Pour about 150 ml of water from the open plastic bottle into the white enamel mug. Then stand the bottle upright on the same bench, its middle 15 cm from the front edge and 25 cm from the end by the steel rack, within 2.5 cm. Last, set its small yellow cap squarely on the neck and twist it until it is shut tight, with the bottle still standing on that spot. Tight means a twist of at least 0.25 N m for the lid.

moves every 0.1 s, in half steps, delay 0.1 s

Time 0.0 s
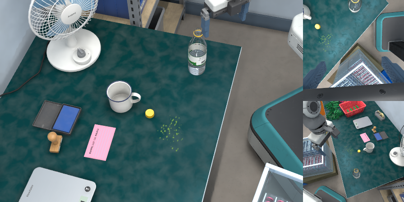C557 R537748469500600500588500547110e620666504

hold
R499512504497496504500
R500530512496490512500
R501554524493484521500
R500570530490478529500
R501588535487474534500
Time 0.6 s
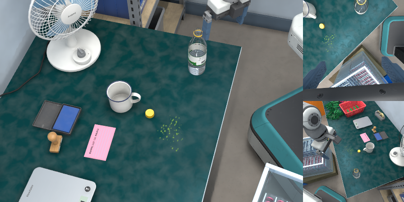C557 R537756473490599496584510554110e622664506

R501598536486470540500
R503596535490472541500
R503586533496476540500
R504580527501480536500
R505584533513486538500
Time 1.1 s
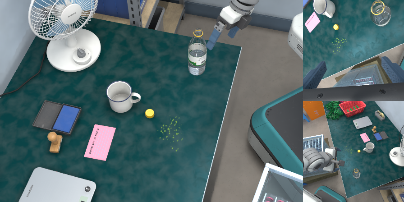C557 R537779481461590482560540569110e626663510

R505588537522490542500
R505588535532494541500
R507586537543498539500
R509580538551504536500
R511572536554506534500
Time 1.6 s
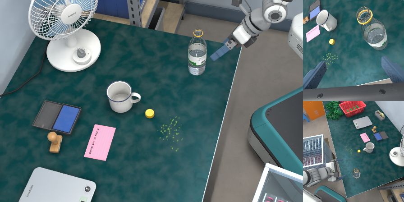C557 R539801490433574500542537583110e612669503

R512566532552508532500
R512562528552508532500
R511556520546506529500
R510548516541506526500
R506536513531504521500
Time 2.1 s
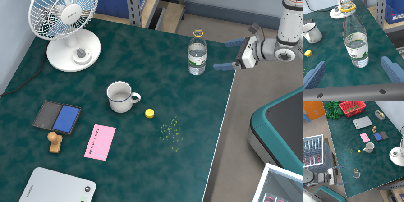C557 R542817497418547532540509591110e591693480

R505526509524504516500
R503514505513502508500
hold
hold
hold
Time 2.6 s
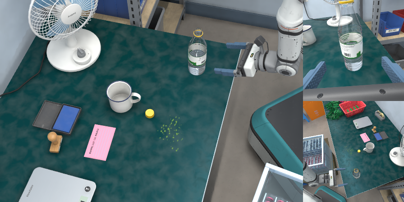C557 R543821499415534539542500591110e585709470

R479506507
R457510516
R433516529
R420516533500500500472
R420512535
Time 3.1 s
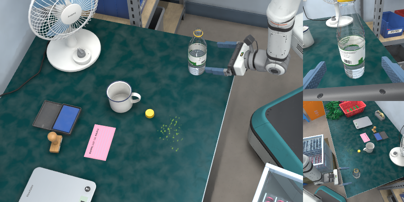C557 R533824503415535539542500591110e580710476

R429508532
R446506524
R463504517500500500462
R481502507
hold
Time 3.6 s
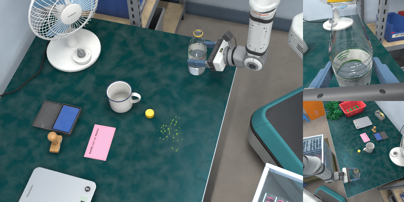C557 R518826509415534540542500591071e573713487

R500498500
hold
hold
R500496500500500500492
R498478500
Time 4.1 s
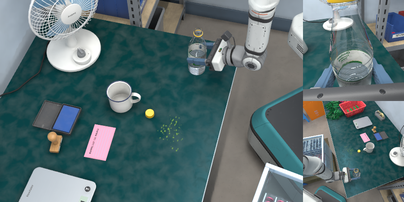C557 R518826509415535540542500591062e573713488

R492458499502498500500
R478442497511494495500
R460442494522490489500
R444454494533486485500
R438470493541486484500
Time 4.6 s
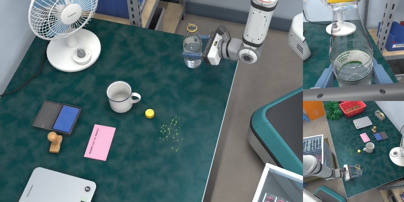C557 R512815509415535539537488592062e578704491

R430486492545486482500
R425496489545486482500
R417504490545488482500
R411508489547490483500
R403512488547490483500
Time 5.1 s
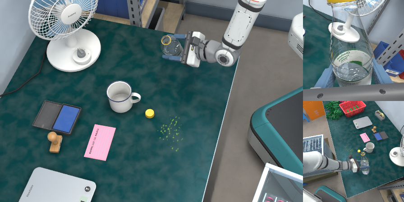C557 R493813507415532543522449583061e575706492

R399514487547492483500
R400518490547494483500
R408518491547496485500
R424518495544496486500
R439516499540498488500
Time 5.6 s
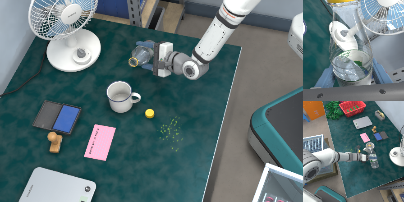C557 R468817504417525550508417555062e567723491

R457514502536500489500
R473512504532500490500
R485510504527500492500
R493508507521500493500
R497506506517500496500
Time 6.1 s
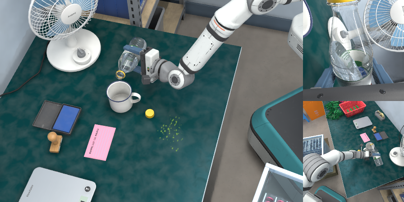C557 R459821505419518556500405530062e563738490

R499502504512500498500
hold
hold
hold
hold
